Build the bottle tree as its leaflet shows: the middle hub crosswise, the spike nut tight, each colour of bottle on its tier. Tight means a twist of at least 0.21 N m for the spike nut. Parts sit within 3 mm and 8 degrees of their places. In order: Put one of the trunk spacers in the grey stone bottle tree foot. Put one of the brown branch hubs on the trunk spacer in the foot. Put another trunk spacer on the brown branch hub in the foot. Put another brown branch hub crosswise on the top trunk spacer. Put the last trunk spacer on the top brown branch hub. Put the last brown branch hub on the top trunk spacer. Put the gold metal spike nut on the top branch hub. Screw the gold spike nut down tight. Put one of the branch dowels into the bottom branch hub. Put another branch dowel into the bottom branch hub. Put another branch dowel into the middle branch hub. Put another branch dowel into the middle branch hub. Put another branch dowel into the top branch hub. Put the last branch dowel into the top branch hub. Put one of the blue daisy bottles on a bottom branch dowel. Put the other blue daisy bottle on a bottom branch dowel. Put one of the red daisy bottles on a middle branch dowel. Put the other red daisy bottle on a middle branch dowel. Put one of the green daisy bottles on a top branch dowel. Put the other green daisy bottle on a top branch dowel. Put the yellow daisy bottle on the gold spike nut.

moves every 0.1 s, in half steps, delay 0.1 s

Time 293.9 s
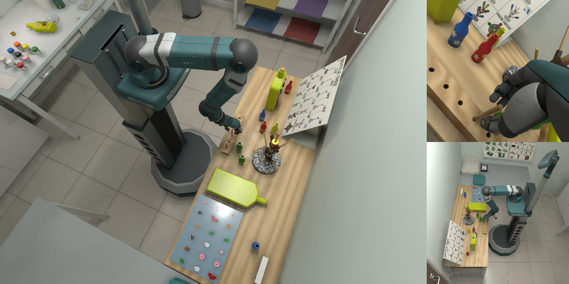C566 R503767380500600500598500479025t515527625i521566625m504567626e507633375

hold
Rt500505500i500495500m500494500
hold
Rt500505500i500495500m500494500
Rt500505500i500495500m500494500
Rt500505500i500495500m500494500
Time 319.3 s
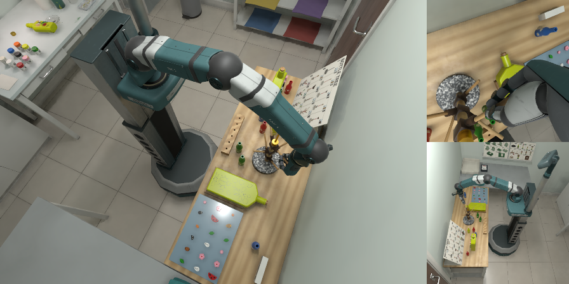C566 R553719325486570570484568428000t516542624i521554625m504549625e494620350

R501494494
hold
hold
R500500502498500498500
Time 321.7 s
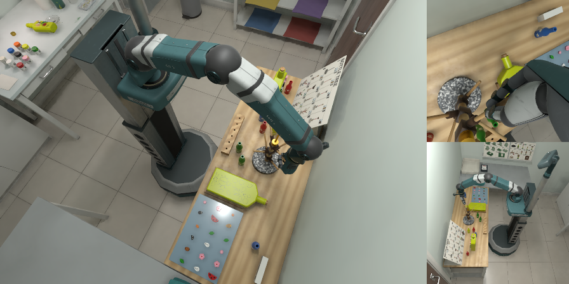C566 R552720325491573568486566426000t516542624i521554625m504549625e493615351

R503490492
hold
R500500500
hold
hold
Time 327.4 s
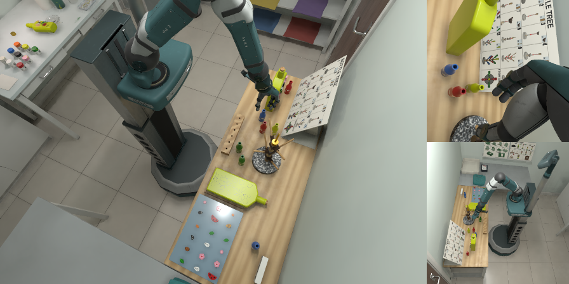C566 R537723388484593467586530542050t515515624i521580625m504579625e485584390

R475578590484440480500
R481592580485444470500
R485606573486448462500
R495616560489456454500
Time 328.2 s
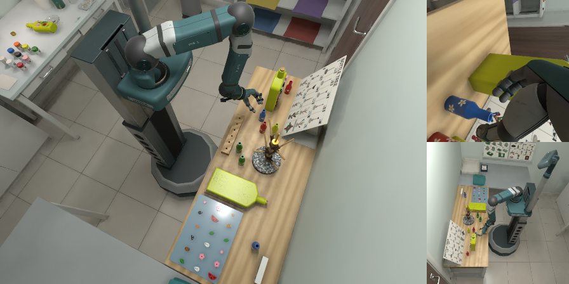C566 R537764413557571458552508585050t515515624i521580625m504579625e506630411

R505552505501496476500
R504528504502498486500
hold
hold
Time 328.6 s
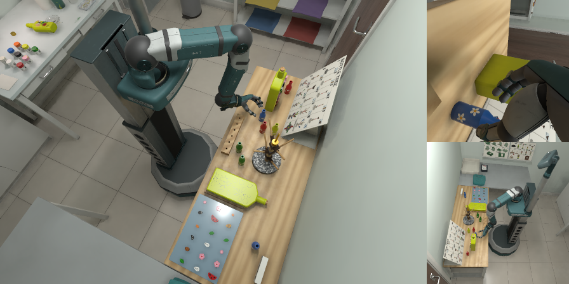C566 R538773414568562460550500586050t515515624i521580625m504579625e507651413

hold
R511512493500502500500
R523524489500504500500
R528530485500506500500
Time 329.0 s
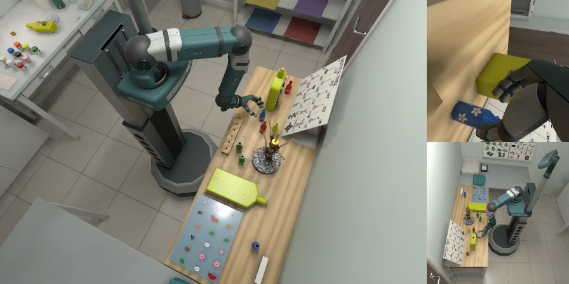C566 R540775413568561460551500586050t515515624i521580625m504579625e507652412

R526528485
R520524486500504500500
R513516491
R507508495
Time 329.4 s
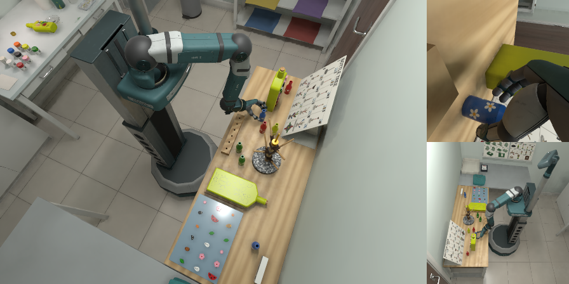C566 R545781410567561458554500584050t515515624i521580625m504579625e507657409

hold
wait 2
Rt500506500i500495500m500495500
hold
Ri500495500m500495500
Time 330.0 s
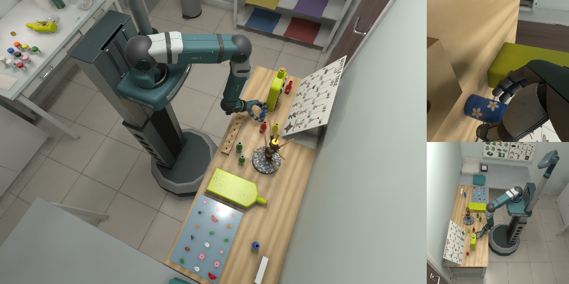C566 R545781410566561457554500584048t515516624i521578625m504578625e507658409

Rt500504500i500495500m500495500
Rt500504500i500495500m500495500
Rt500504500i500496500m500495500
Rt500504500i500496500m500495500
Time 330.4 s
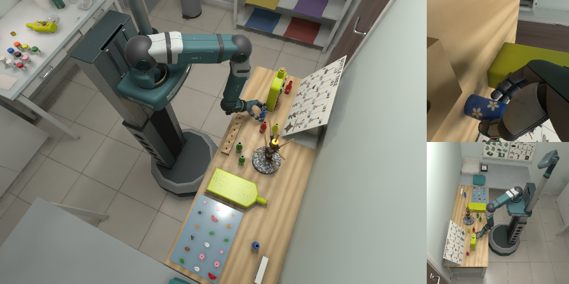C566 R545781410566561457554500584035t515522625i521571625m504571625e507658409

Rt500501500i500496500m500495500
Rt500499500i500496500m500500499
Rt500504499i500499500m500499499
Rt500508498m500499499
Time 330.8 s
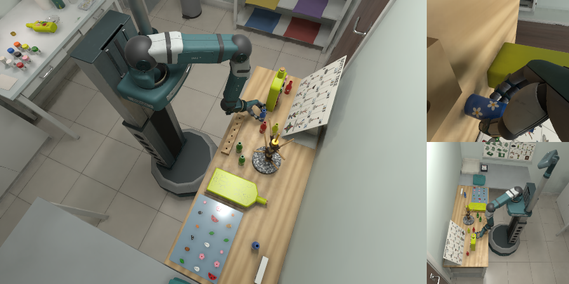C566 R545781410567561457554500584031t515522625i521567625m504568626e507658409

Rt500507499m500498500
R496490502504502502500i499498499
R489474505511506507500m500497499
R481468510523514513500t500504499
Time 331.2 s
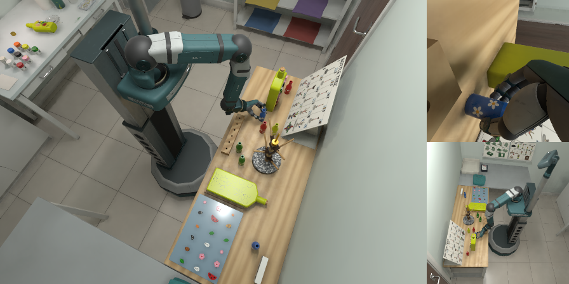C566 R545780410566562458555499584029t515524624i521569625m504569626e507657409

R468474514536522520500
R461484520545530527500
R463488522549534530500
R469490521547538530500
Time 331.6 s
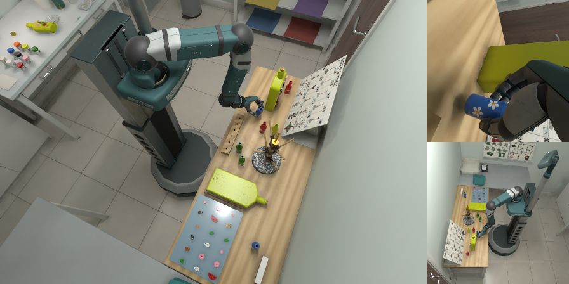C566 R538776413550580466568489573029t515524624i521568625m504568625e508647410

R476492517545540529500
R486496514543542529500
R496500514541544529500
R502502514539546529500
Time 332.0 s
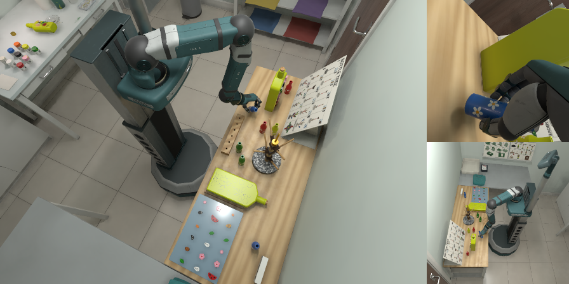C566 R532775418523596486588486545029t515524624i521568625m504568625e508640411

R505504513537548528500
R505514511531542524500
R505532507520530514500
R502540504509512507500
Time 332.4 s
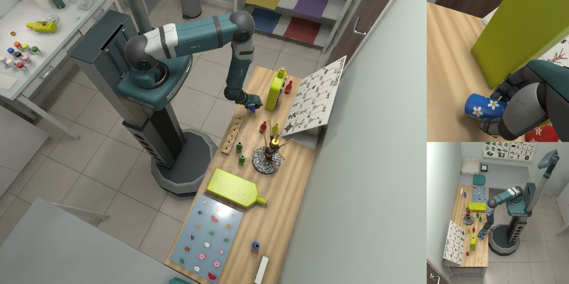C566 R532777422502600509599497511029t515524624i521568625m504568625e507638411

R500530502498496502500
R500516502490488499500
R500510502488484499500
R500508502486482498500
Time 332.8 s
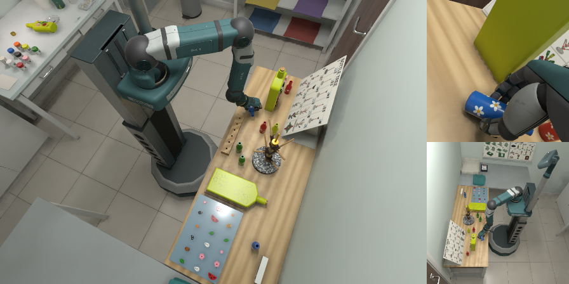C566 R532783423499599510600500509030t515524624i521568625m504568625e508643412

R500506502486480496500
R498504502486480496500
R498504502486480496500
R498504502486480496500
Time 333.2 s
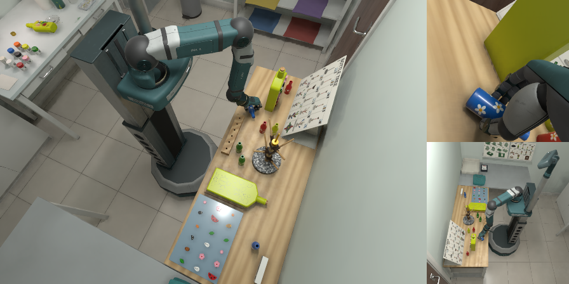C566 R532784423501600500597499523030t515524624i521569625m504568625e507644413

R498504502486480496500
R498502502488482497500
R498502502488482497500
R498502504487478494500
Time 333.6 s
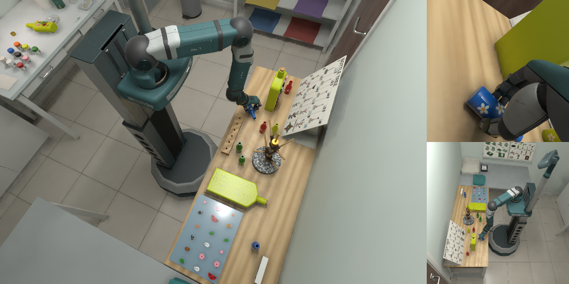C566 R532785423504600491593500537030t515524624i521569625m504568625e507644414

R498502504485474490500
R498502502483474488500
R496502502484472486500
R496502502482472486500
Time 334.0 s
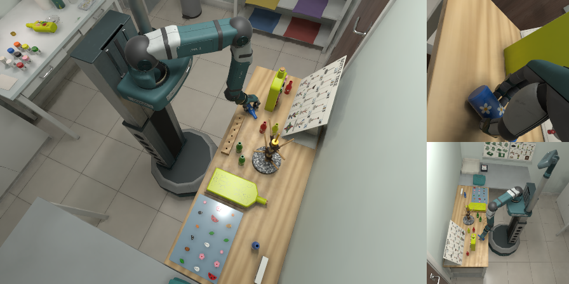C566 R531786423513597481585499553030t516524624i521569625m504568625e507646415

R496504502482472486500t499505500i501497500m500499500
R494504501482474486500
R494504501482474484500
R494506501484476482500
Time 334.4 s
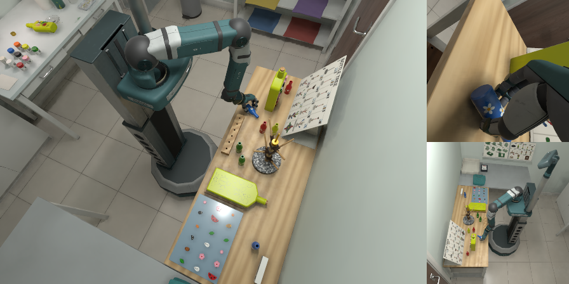C566 R531786423528592472572499569029t515524625i521569625m504568625e506648417

R494506501484478480500
R494504499484478478500
R494506499482478478500
R496506502484480478500
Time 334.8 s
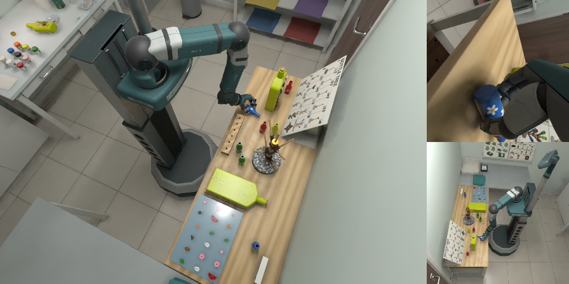C566 R531786423546583468559499581029t514524625i522569626m504568626e505653419

R496504500488484482500
R498502500491490487500
R498502500t501504499
hold
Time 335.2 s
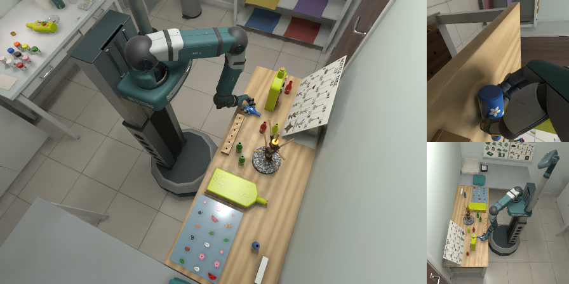C566 R530786423560573467549500587029t514524625i522569626m504568626e504659419

Rt502504499
hold
Rt502507499i499495499m500497500
R500498500m500497499
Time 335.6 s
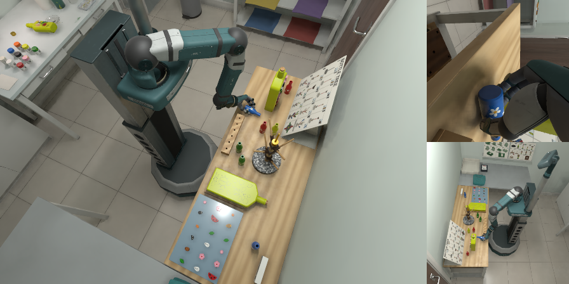C566 R530786423561572467548500588029t515524625i522569626m504568626e504659419

R500484500t501509498i499494498m500497499
R500458498
R497430488505510507500i500494499
R489410471516524520500
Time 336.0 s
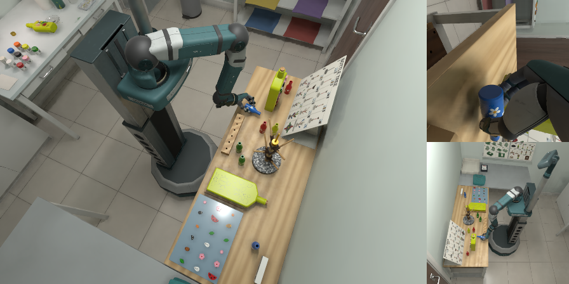C566 R530781423560573467549500587028t515524624i521568625m504567625e505655420

R483406452523536527500
R483416438527546527500t501510498i500493498m500497499
R488428428529554526500t501511498
R493438423529558524500i499492498
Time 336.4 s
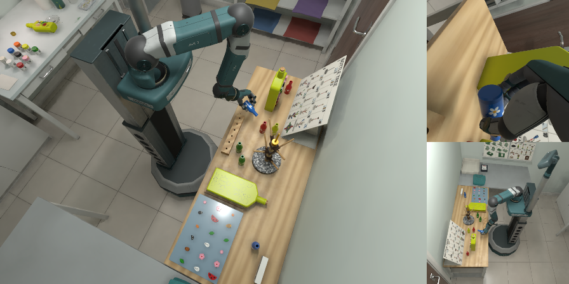C566 R526762413536588468572497570028t515525624i522568625m504567625e506632413

R494446417530560522500
R496452415530560518500
R496454415529562513500
R496456415529562511500
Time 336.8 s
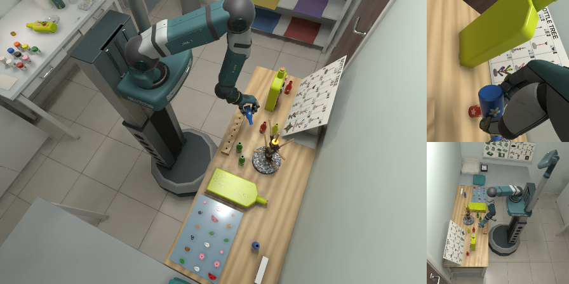C566 R524751397510597479595497531028t515525625i521568625m504567625e504614397

R496456413527562511500
R496458413527562509500
R496460413525562507500
R494460413525562507500
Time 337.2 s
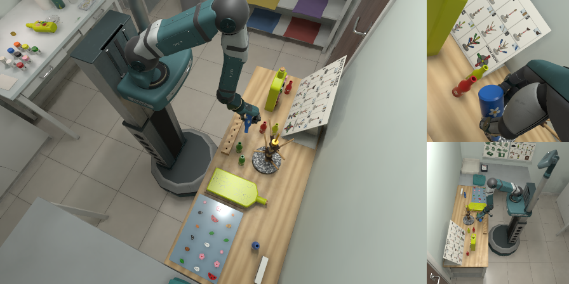C566 R522742380497600499599502486028t515525625i521568625m504567625e498602382

R492458412525562507500
R492458412526562505500
R492460411524562503500
R490460410524564503500
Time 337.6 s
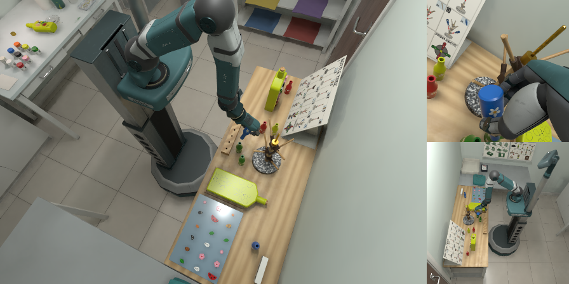C566 R521734364498598520582513444028t515525625i521568625m504567625e489592371

R490460410524564501500
R494464411522564501500
R498468411522562499500
R504474412522564499500
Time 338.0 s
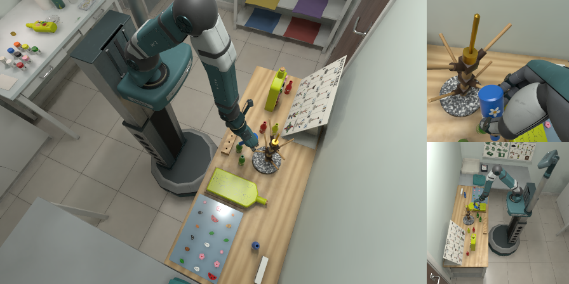C566 R520725346511593536548527416028t515525625i521568625m504567625e479585363

R516482411523564497500
R527492410521564494500
R542506412521562492500
R560522414519560490500
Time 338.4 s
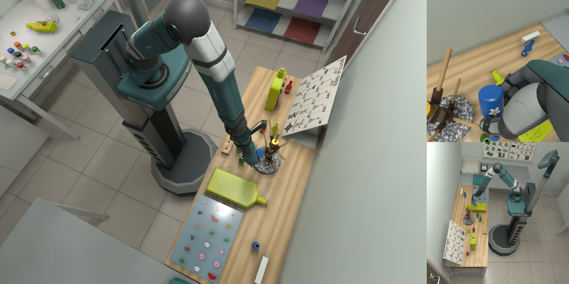C566 R526722328533585541506541409028t515525625i521568625m504567625e475585356

R576538422518556488500t500511497
R587550432516552488500
R587554442514546487500
R578550451512540487500
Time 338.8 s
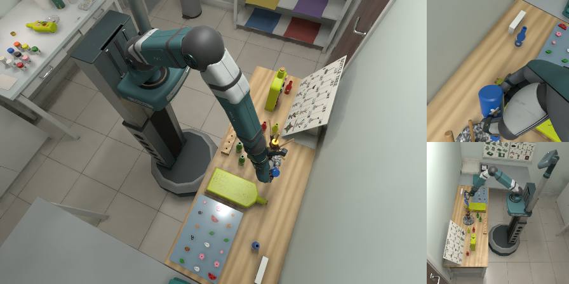C566 R544731313554577534474554420028t515525624i521568625m504567625e482599349

R558544469507530491500
R533536492505516495500
R514524504500506496500
R504510504t501510498i500493498
